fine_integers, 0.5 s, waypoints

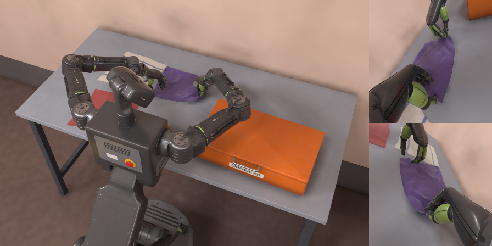R 591 -70 42, -2 1 -100, 57 82 0, 0, tips 14 43 124, 21 49 125, 4 51 125, -13 47 122, -27 48 109. L 542 154 36, -1 -4 -100, -79 62 -1, 35, tips 15 -22 124, 21 -72 125, 4 -72 125, -13 -72 122, -28 -74 109. Base. Camera -876 -674 1562, 61 29 -74, 41 -91 -2
59103,-7012,4186,-9335,-29790,-37,0,1389,4303,12400,2137,4929,12529,419,5111,12548,-1265,4711,12197,-2724,4848,10935,54210,15352,3642,13608,-28003,421,3486,1519,-2195,12415,2086,-7188,12507,396,-7176,12512,-1276,-7190,12161,-2756,-7432,10876,0,0,0

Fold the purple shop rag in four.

59117,-7027,4217,-9336,-29789,-38,0,1697,6033,11694,2026,3945,12172,463,4539,12257,-1266,4710,12199,-2714,4844,10935,54210,15352,2042,13612,-28000,414,3445,1539,-2205,12417,2082,-7196,12505,399,-7184,12508,-1269,-7160,12197,-2770,-7367,10894,-17,-5,1
